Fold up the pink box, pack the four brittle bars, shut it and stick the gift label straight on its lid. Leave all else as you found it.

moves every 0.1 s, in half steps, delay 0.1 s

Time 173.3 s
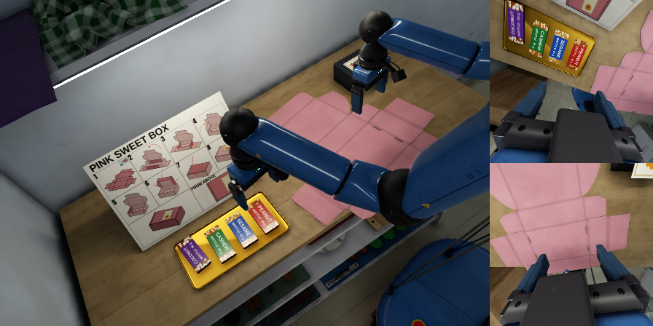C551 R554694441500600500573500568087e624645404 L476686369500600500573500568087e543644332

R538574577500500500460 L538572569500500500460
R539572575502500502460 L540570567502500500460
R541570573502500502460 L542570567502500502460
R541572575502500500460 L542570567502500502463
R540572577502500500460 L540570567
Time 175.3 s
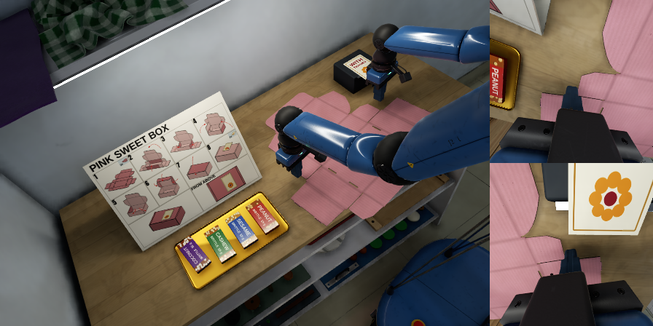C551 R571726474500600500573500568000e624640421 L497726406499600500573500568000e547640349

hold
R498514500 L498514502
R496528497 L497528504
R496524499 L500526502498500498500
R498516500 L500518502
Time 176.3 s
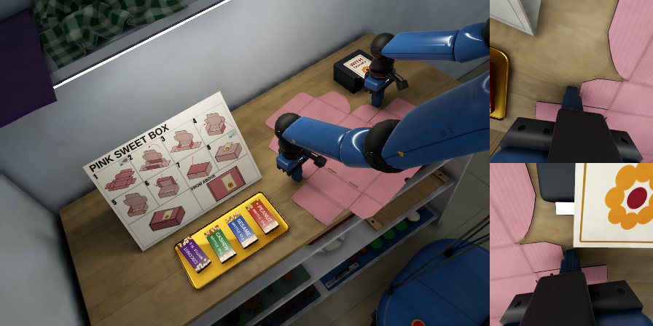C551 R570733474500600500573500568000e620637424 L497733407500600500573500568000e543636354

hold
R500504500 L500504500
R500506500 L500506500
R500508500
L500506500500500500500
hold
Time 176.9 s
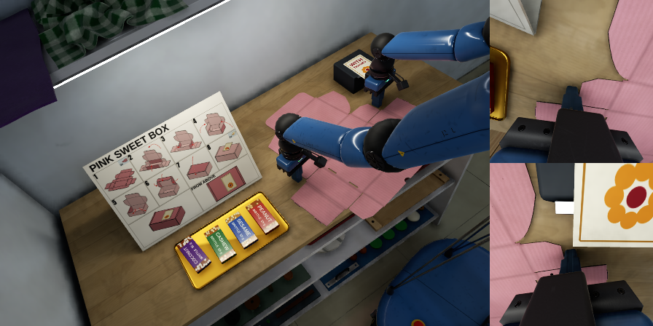C551 R570733474500600500573500568000e619637424 L497733407500600500573500568000e542636354

hold
R495504495 L505504507
R487502492 L508502513
R487498494 L508498513
R492494497 L505492509
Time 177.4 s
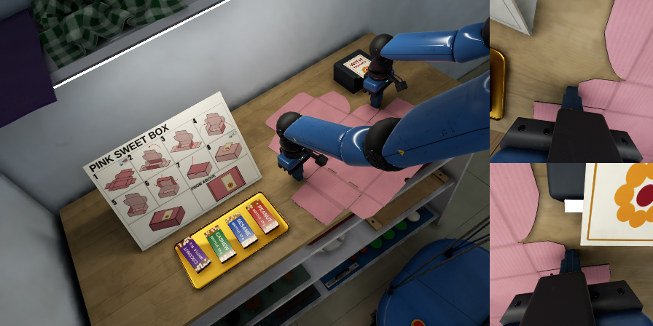C551 R569733473500600500573500568000e619637424 L498733408500600500573500568000e543636355

R494484497 L505482507
R495474495 L507474505
R491466491 L511468506
R488462488 L513462508
R484462483 L518462515
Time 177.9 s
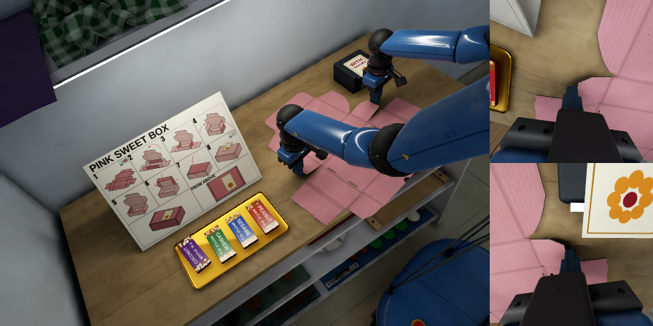C551 R568726472500600500574499568000e621639421 L499726409500600499573501568000e545638352

R479464480 L521466520
R473468477 L526470524
R468474473 L530474527
R464484470 L535484532
R463496468 L537496534
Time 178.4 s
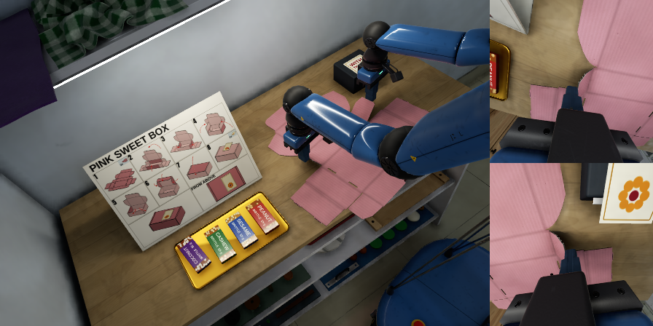C551 R562717467500600500574499568000e621640417 L505717415500600499573501568000e549640352

R461508467495500505500 L537508534505502495500
R461512467491500509500 L533508534510502489500
R464510470488500514500 L531512531514500486500
R468514471485500520500 L532516529517500482500
R472520473482500521500 L530520525517500480500
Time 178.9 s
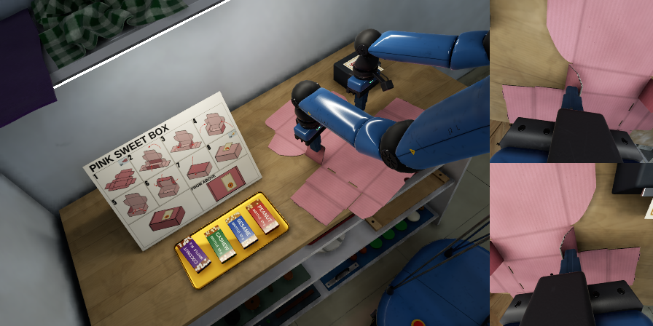C551 R551719458492599493573511567000e618639416 L515719424508599507573489567000e551639354

R475526478482500521500 L527524523517498480500
R480530483485500516500 L521530518515500484500
R484530485488500512500 L516532515512500488500
R487528490491500509500 L510528512509500491500
R493522493495500507500 L507522507507500493500
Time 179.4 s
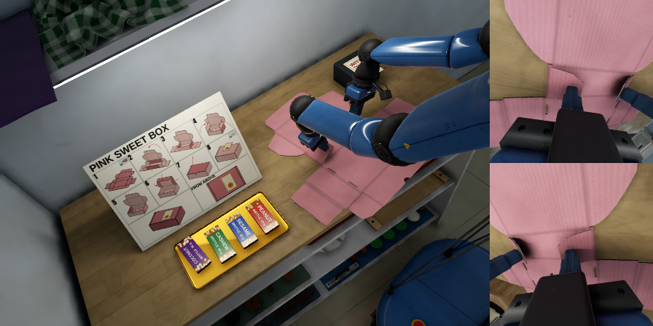C551 R546727452477595479570531564000e616637419 L521727430523595521570469564000e548637357

R497512495497500504500 L504512503
R500504498
hold
L500500498
hold
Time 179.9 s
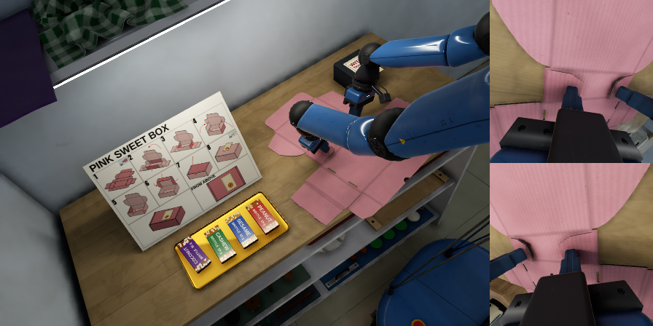C551 R545729452475594477569534564000e614635421 L521729430525594523569466564000e546635359

hold
hold
R502502498 L498500498
hold
hold
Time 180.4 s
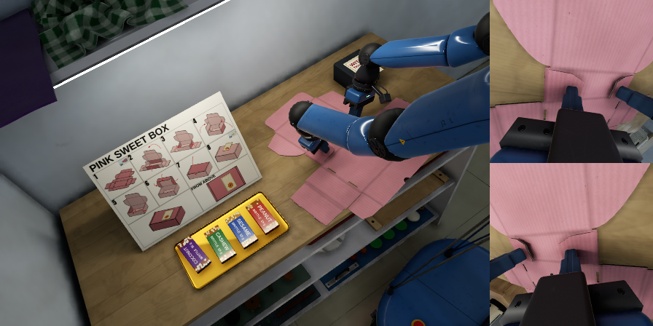C551 R545729452475594477569534564000e614635421 L521729430525594523569466564000e546635359

hold
R509476508507500493500 L491476492493500507500
R520452517512500486500 L480452483486500514500
R532446527517500480500 L470446471483500520500
R543452537520500479500 L460454461480500521500
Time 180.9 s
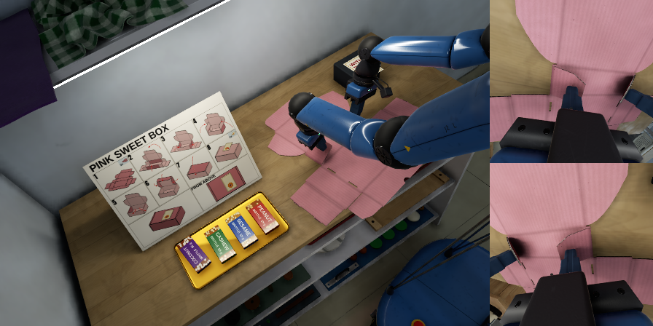C551 R548723454482597483571525565000e617638418 L518723427518597516571475566000e548638356

R553468549520500479500 L447470451480500521500
R561484550517500482500 L444484442483500518500
R574498518510500487500 L475498427488500512500
R586506481505500493500 L510506412495500507500
R591506460505500495500 L532506404497500506500
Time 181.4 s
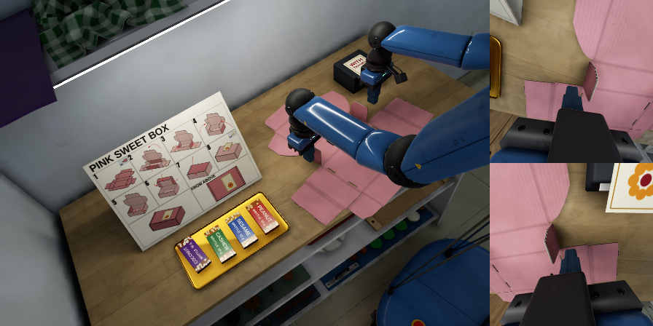C551 R565718463497600497574504568000e625643414 L508718411503600502573496568000e552642348

R592506454505500495500 L536506402495500505500
R589512451 L539512407
R581518450502500498500 L544518416
R575522447 L547522420
R572526443 L551526421
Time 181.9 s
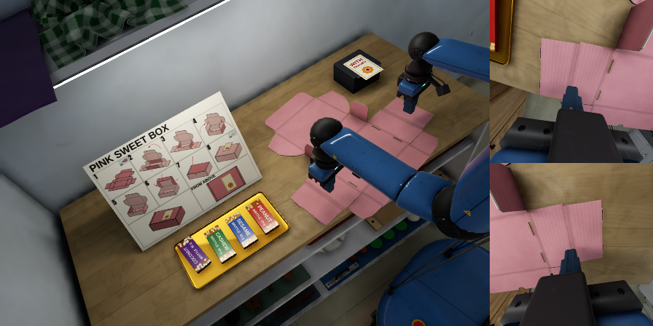C551 R590721449499600500574500568000e646651397 L520721385500600500574499568000e567651326

R573526439 L553526421
R568522440 L550522427
R542512464 L532512454
L510504485
R498502502 L500502502
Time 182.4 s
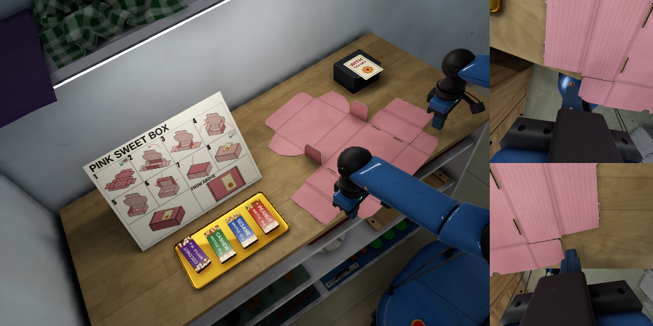C551 R606726436499600500574500568000e661651382 L531726368500600501574499568000e581651309

hold
hold
hold
hold
L502496498
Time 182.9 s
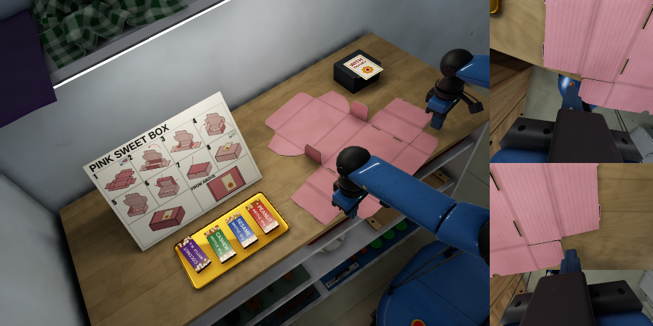C551 R605726437500600500574500568000e661651382 L531726369501600500574500568000e581651309

hold
hold
hold
R496518499 L502520502500500502500
R494532499 L504538503
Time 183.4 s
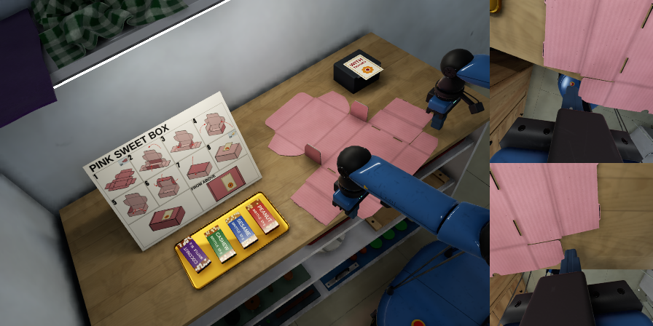C551 R605727437500600500574500568000e661651382 L531726369500600500574500568000e581651309

R496530499 L504534503
R498520498 L504520503
R493510493 L507510507
R489502490 L511502510
R491498492 L509496508
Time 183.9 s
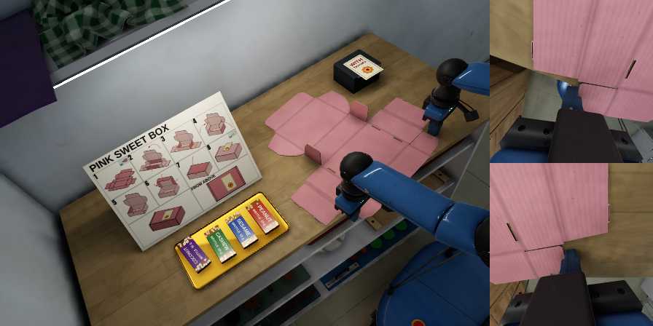C551 R603733436500600500574500568000e660651384 L532733370500600500574500568000e580651310

R495492495498500500500 L503490505
R495482495 L503482505
R493474495 L505476505
R491468492 L509470508
R490464488 L513464510500500498500
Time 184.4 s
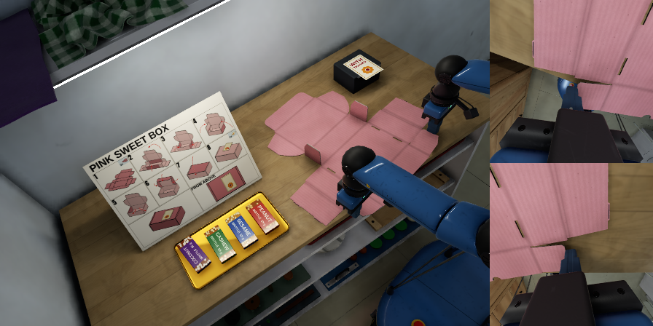C551 R602728435501600500574499568000e660651384 L533729371499600499574501568000e580651309

R484462485 L516462515
R481464481 L521464518
R475468478 L525468522
R470474473 L530474527
R465484468 L533484532
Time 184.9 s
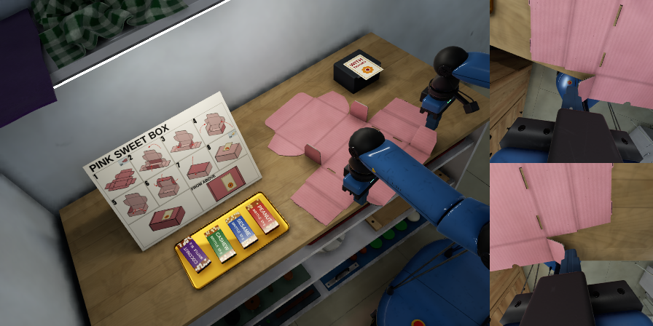C551 R598718431501600500574499567000e661651384 L538719376499600499574501568000e580651308

R463494466 L535494532
R463506466495500505500 L535500532505500495500
R463510468490500511500 L533506532510500489500
R464512470486500514500 L533512532513500484500
R468516471483500518500 L532516529517500482500
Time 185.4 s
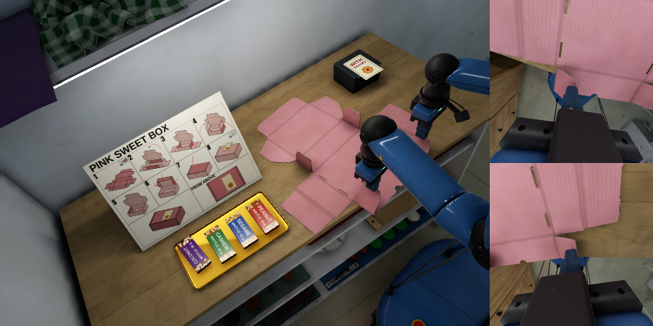C551 R588718422496600495574506567000e660651386 L548719385505600504573494568000e578651310

R474522474482500521500 L528522525519500481500
R477526476482500521500 L525526522517500480500
R481528481485500516500 L521528518515500484500
R484528487490500513500 L516530515512500488500
R487528490492500509500 L513528510510500489500
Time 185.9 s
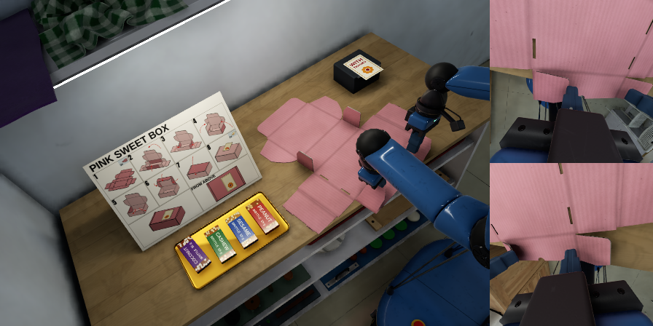C551 R581725415479596480571529565000e660651386 L555725391521596519571472565000e578651310

R493524493495500507500 L507522507507500493500
R496512497 L504514503
hold
hold
hold
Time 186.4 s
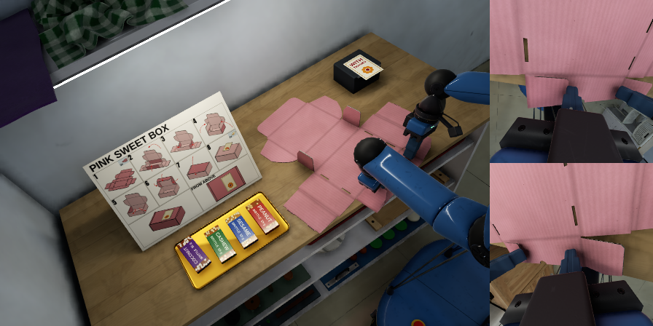C551 R580729414475594477569534564000e659651386 L556729392524594523569466564000e578651311

R500500500498500500500
R505488505503500496500 L497492495495500503500
R514464512510500489500 L488468488490500511500
R525450522515500482500 L477452476485500516500
R535450532520500479500 L465450466480500521500
R548460542520500479500 L452460456480500521500
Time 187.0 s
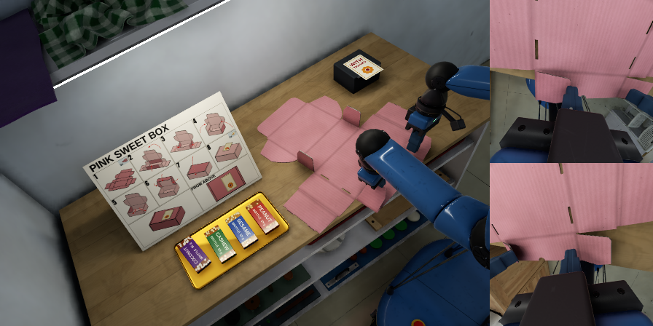C551 R583723417482597483572524565000e660651385 L553723390518597517571476566000e578651310

R559476552517500480500 L442476446481500519500
R533490560514500486500 L454492448487514518500
R482496562513500492500 L486502461497536518500
R446500560512500498522 L509506471503552519500
R435506554512500502500 L516506474505556519500
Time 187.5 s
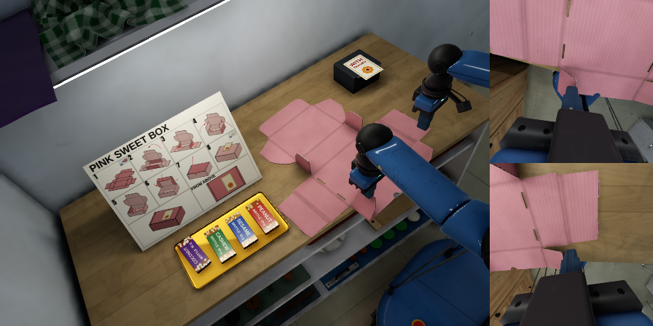C551 R590716431496600499574504567000e658652387 L543717377500600504582497557000e581651305

R431512550512500504540 L516506474505558519500
R430518544511500508540 L518506477503558519500
R433530538509500508540 L519508483503556519500
R440544533505500505540 L520508489501556516500
R458540522504500503540 L519510493499556518500
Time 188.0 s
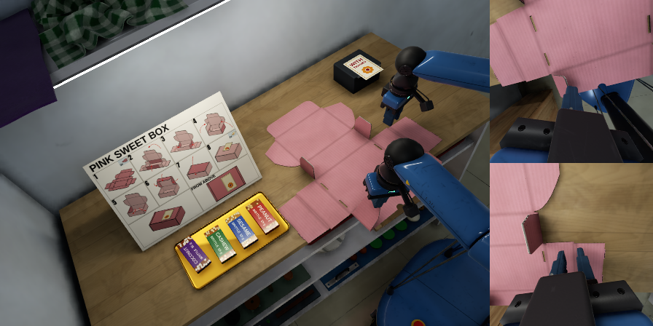C551 R571721445492599508574500568030e642650397 L548719371486598512599513506000e585648291

R482518509502500502540 L521512497501556518500
R498504502500500502535 L524512502499556518500
L526510504499554520500
L527512508499554520500
R500498498 L525512508497556520500
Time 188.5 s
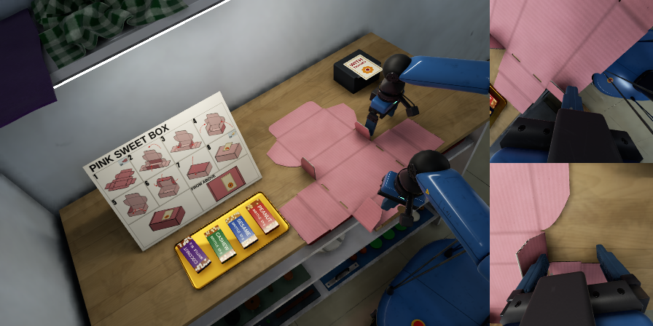C551 R566727448491599510574500568094e636649400 L554722371478595521584530454000e582645283

L519508507497542516500
L510504504499518506500
hold
R500500500 L500500500502500500500
hold
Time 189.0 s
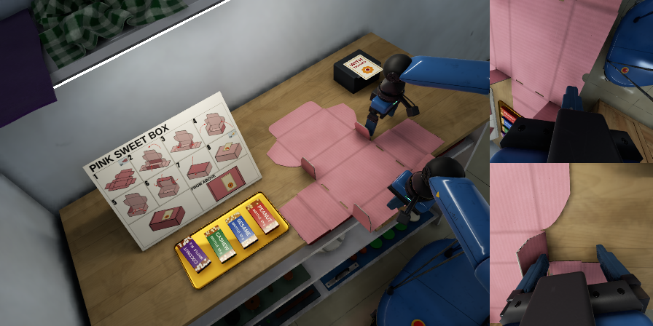C551 R566727447491599510574500568094e637649400 L558724372475593527563537431000e578645281

hold
hold
R518478501498512498479 L492474499498476486514
R536458502497522495463 L482450497496452473510
R548460493495518495500 L478448497497444471500
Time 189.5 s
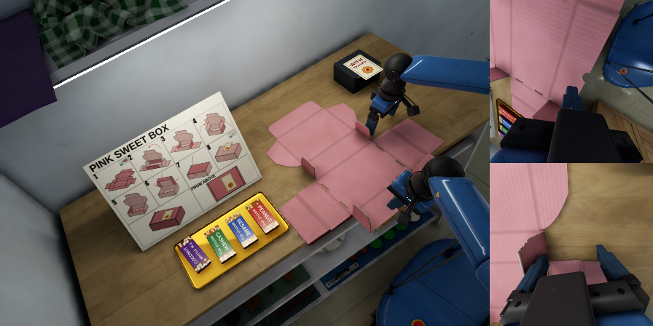C551 R567725448492599509576500565094e638649400 L557722372476594525569534436000e579645281

R553472484495510495460 L477458494498442473515
R558486477495504495466 L471472491497442479500
R559494473496498497467 L465486488495440483508
R559496471496494497500 L463494488492438487500
R560496469495494495481 L464498486492438489518
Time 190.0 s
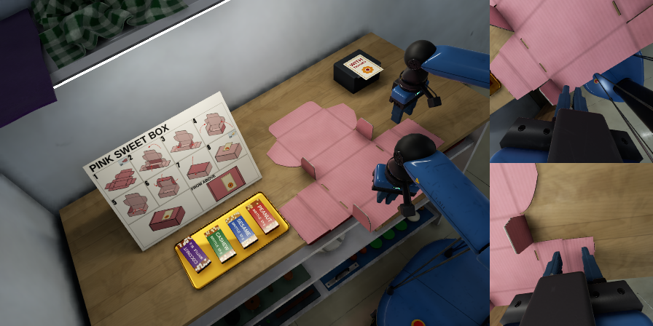C551 R582718443496600506581500558033e649651393 L550712370488598513598514484010e586647289

R560496469495496495500 L464500486494440489500
R561496471495496495485 L463500488494440489506
R561496471495494495500 L465500488492438487500
R555496472496494497500 L467500489494442489500
R535498483 L479498493497466493500
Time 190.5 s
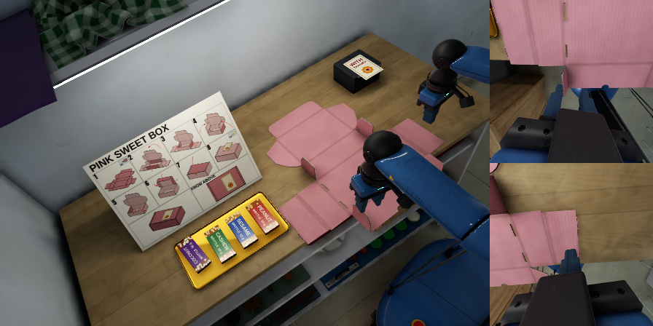C551 R599716435500600501578500562000e661651384 L540712367497600501591502542034e586650300

L494498499498490498500
L500500500
hold
hold
hold
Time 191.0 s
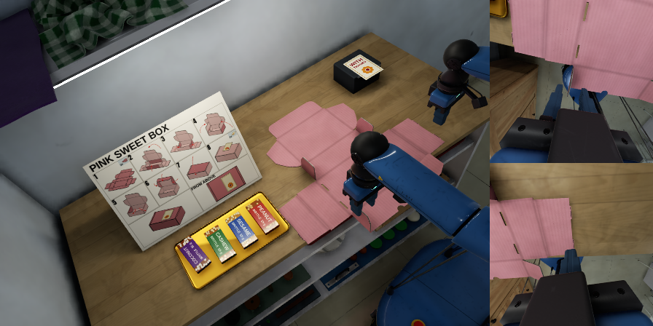C551 R603716433500600500577500563000e664651381 L537712366500600500583500556034e585650302

hold
hold
hold
L500530500500500500497
L500562500502498500492
L500572500
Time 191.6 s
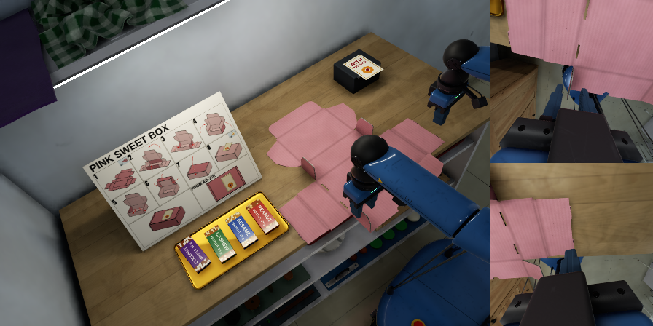C551 R603716433500600500577500563000e664651381 L537717366500600500583500556033e585650303

L500566500500500500496
L500550500
L500530500
L500514500
R500500500
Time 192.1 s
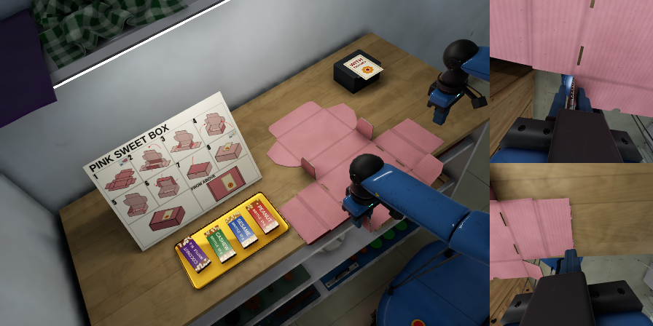C551 R603716433500600500577500563000e664651381 L537731366500600500583500556022e584651305

hold
L500498500500500500478
hold
hold
hold
hold
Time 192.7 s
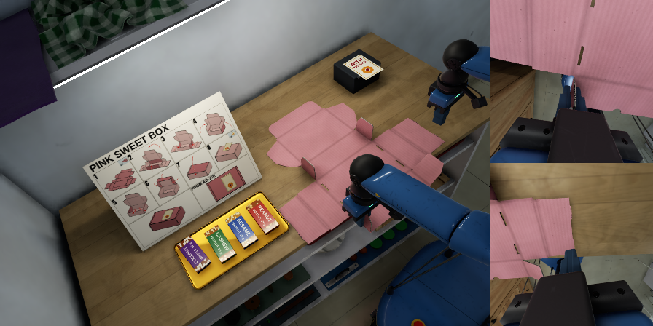C551 R603716433500600500577500563000e664651381 L537731366500600500583500556007e584651305

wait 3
L502500502
L508500515500498500500
L513500530500496500500
L516500537500494500500
L518500539502494500500
